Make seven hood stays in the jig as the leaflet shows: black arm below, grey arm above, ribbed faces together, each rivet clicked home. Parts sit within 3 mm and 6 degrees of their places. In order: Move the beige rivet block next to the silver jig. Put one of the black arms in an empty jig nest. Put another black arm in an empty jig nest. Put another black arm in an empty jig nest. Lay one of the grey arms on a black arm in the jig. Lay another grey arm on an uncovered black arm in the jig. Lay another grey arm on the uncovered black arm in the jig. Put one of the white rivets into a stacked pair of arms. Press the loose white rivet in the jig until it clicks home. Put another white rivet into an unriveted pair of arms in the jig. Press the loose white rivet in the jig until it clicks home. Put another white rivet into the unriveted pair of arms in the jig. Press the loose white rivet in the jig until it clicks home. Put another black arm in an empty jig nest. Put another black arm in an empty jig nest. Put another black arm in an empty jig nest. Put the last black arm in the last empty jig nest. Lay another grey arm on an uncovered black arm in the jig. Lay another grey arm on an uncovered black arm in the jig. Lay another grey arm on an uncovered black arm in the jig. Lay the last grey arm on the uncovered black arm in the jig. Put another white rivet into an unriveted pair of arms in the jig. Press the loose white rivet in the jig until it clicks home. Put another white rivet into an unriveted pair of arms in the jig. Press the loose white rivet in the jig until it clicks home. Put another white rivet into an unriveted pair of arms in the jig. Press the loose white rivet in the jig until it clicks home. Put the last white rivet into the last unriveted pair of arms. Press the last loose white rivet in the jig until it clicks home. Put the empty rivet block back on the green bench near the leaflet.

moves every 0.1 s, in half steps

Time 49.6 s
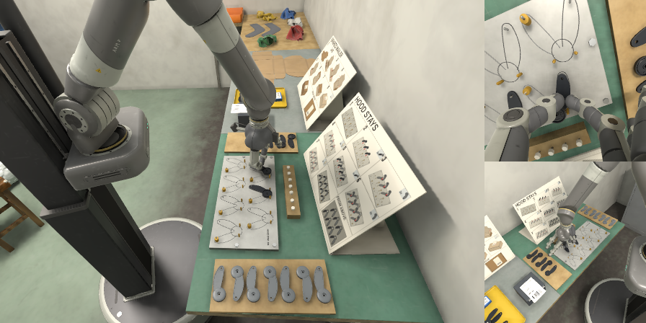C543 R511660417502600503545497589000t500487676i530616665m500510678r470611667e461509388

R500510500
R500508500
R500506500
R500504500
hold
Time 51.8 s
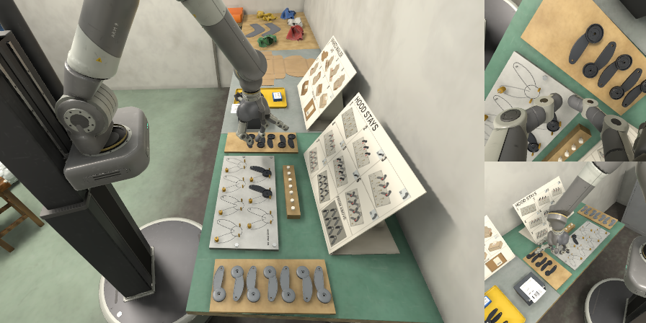C543 R506648440502600501589498546007t500484676i530625657m500514678r470625657e452503405

R484500582502564501500
R486506566502552501500
R489512553500538500500
R491516537500524500500
R495518522500514500500
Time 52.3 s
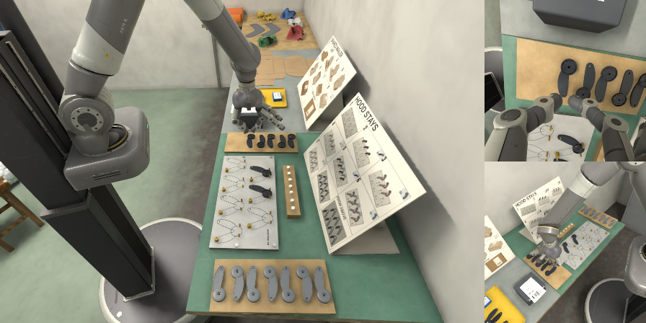C543 R502650458502600500600498503007t500484676i530625657m500514678r470625657e451505418

R498514509
hold
hold
R500498500
R500502500
R500522503501496498500
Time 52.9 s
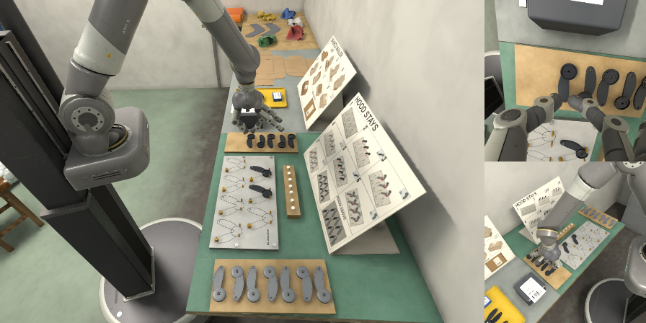C543 R502652459502600500600498501007t500484676i530625657m500514678r470625657e452506420

R499542504501494498500
R500544503500496500500
R502534501
R500524500
R498516499
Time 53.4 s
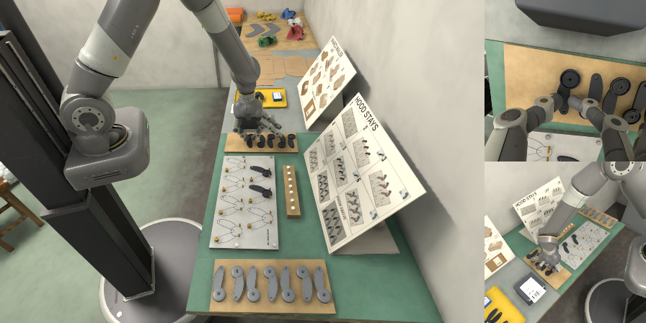C543 R502662459502600500600498504007t500484676i530625657m500514678r470625657e457511423

R500510500
hold
hold
Rt500504500m500496500
Rt500505500
